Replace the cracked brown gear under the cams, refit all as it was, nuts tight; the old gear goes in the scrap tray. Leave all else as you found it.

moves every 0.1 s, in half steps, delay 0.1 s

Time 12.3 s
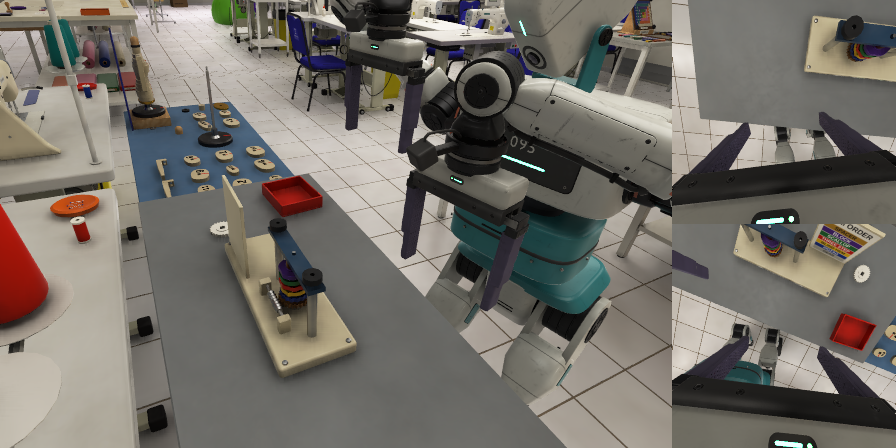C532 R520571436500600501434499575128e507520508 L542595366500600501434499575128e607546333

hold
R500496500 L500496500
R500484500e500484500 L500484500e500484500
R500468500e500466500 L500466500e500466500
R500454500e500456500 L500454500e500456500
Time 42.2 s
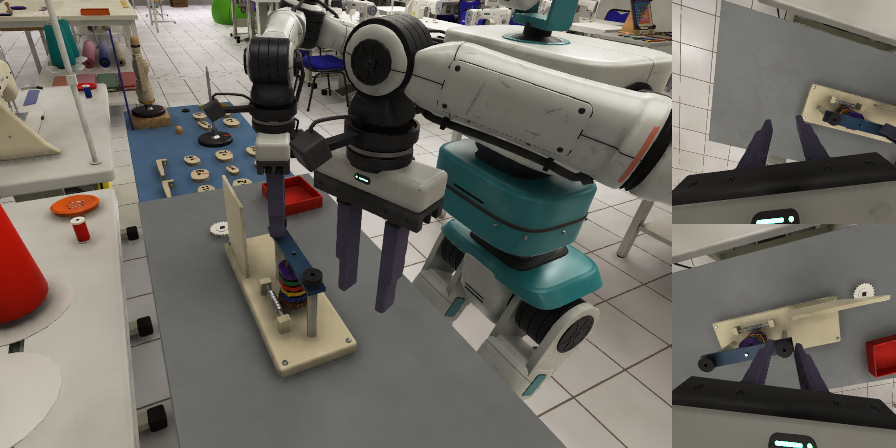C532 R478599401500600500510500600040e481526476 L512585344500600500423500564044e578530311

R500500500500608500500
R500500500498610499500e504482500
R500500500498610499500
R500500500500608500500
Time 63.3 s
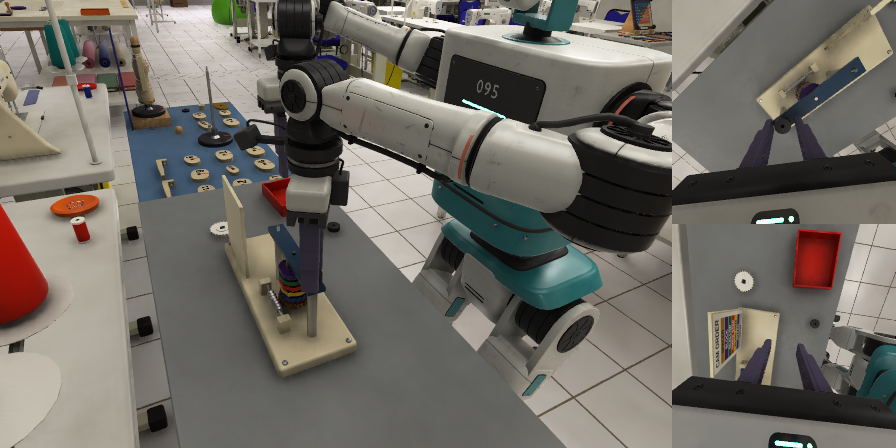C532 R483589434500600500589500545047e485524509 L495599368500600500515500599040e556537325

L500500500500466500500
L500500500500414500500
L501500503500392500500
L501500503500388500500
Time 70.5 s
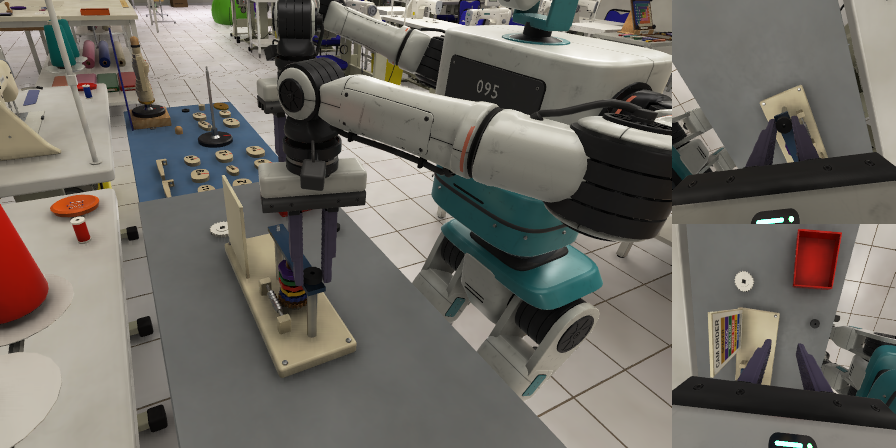C532 R483589434500600500589500545047e485524509 L495599367501600500406501467028e556534325

L497500505499386502500
L498500504498388504500
L498500504498388504500
L498500504498388504500
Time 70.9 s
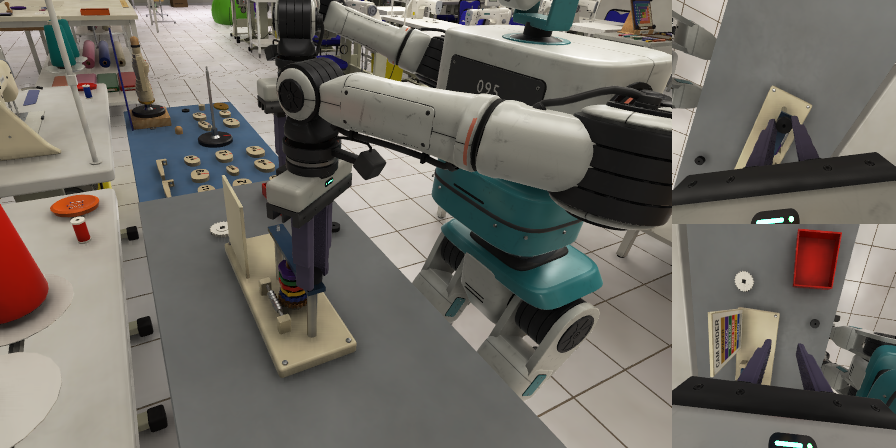C532 R483589434500600500589500545047e485524509 L495599367501600500471501404028e557531326

L498500504498388504500
L498500504499388502500e500482504
L498500504499386502500
L498500504499386502500
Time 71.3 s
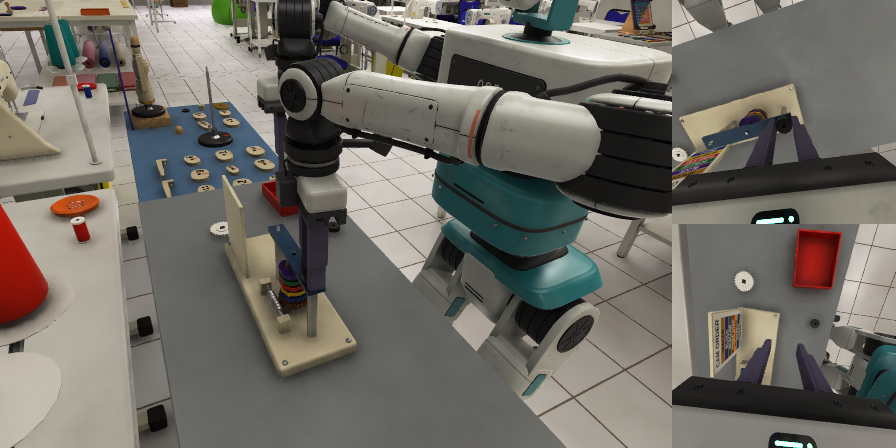C532 R483589434500600500589500545047e485524509 L495598368500600500552500415028e557529326

L498500504499388502500
L498500504499388502500
L499500502500388500500
L499500502500388500500
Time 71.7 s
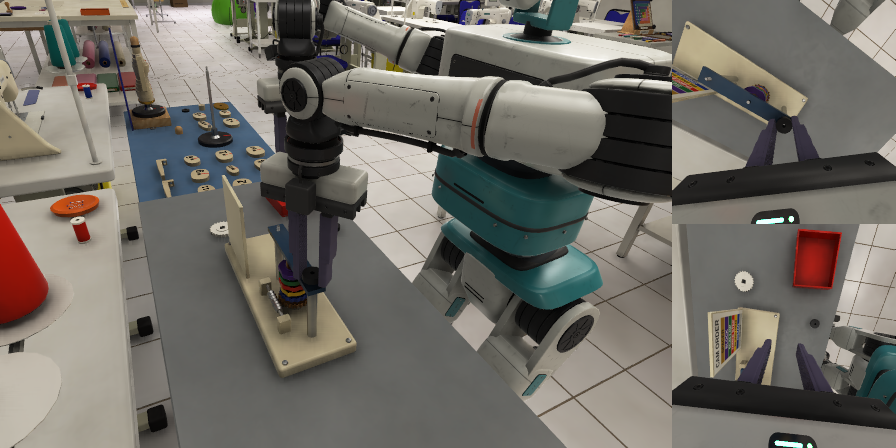C532 R483589434500600500589500545047e485524509 L495598368500600500598500481028e557526327

L499500502499388502500e501480507
L499500502499396502500
L499500502500434500500
L499500502500476500500
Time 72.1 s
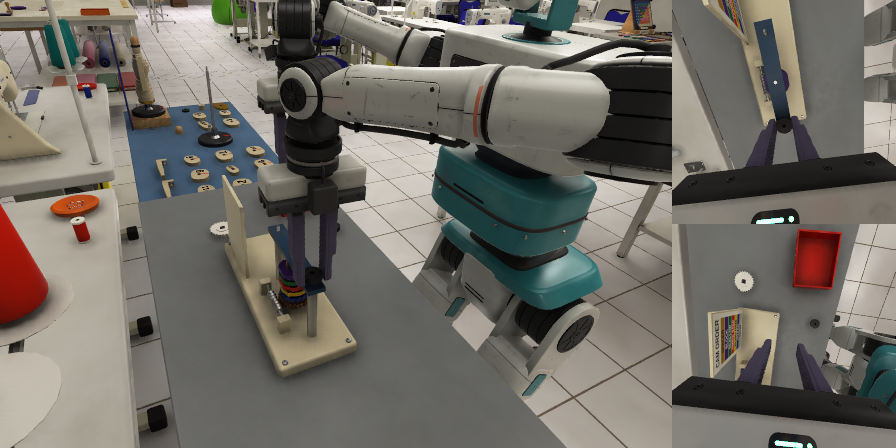C532 R483589434500600500589500545047e485524509 L495598368500600500587500549028e558523328

hold
hold
L499500502499506502511
L499500502499518502500
L499500502500554500500
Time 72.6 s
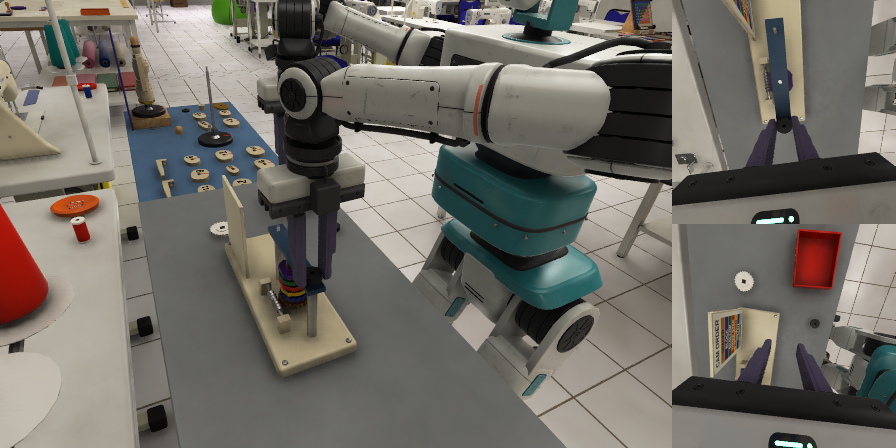C532 R483589434500600500589500545047e485524509 L495598368500600500587500549028e558523328

L499500502500590500500
L500500500500608500500
L501500498500610500500
L501500498500608500500
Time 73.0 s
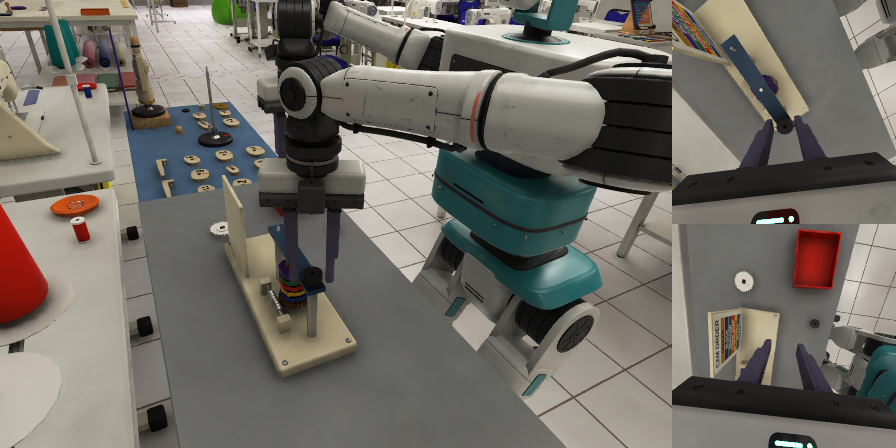C532 R483589434500600500589500545047e485524509 L495598368500600500599500484039e557527327

L500500500500608500500
L500500500500610500500
L500500500500610500500
L500500500500610500500e497504501
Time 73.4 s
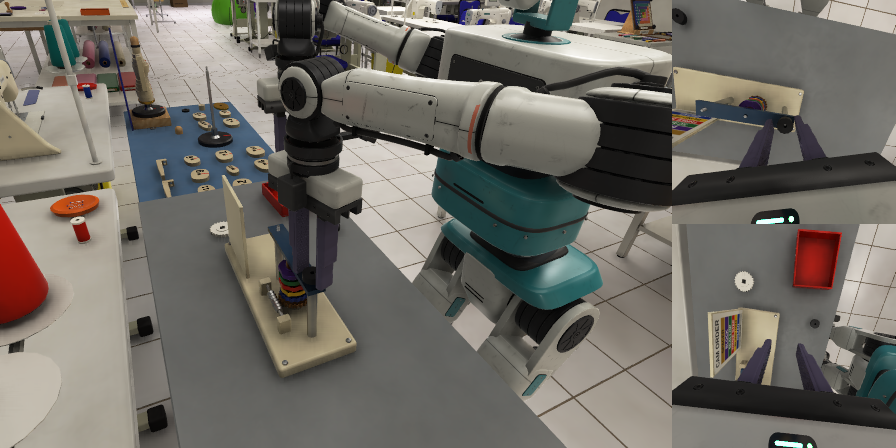C532 R483589434500600500589500545047e485524509 L495598368500600500555500417039e557530326

L500500500498610499500
L500500500500608500500
L500500500501608498500
L498500499501610498500
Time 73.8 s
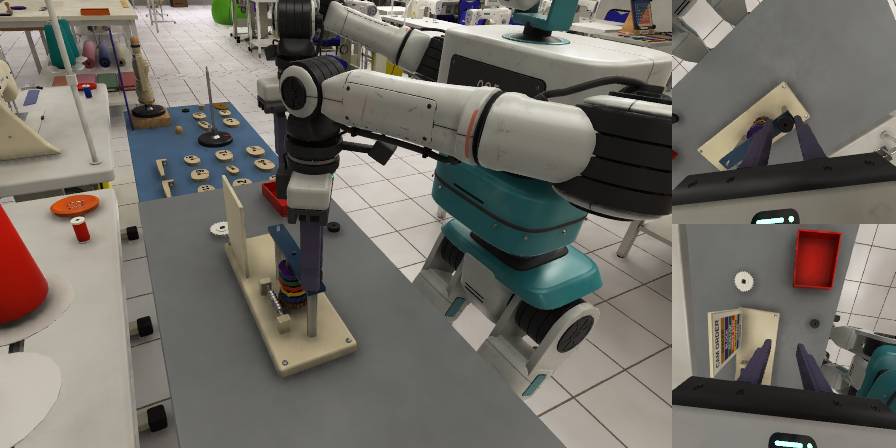C532 R483589434500600500589500545047e485524509 L495598368500600500477500403039e557531326

L500500500500610500500
L500500500500608500500
L500500500500608500500
L500500500500610500500
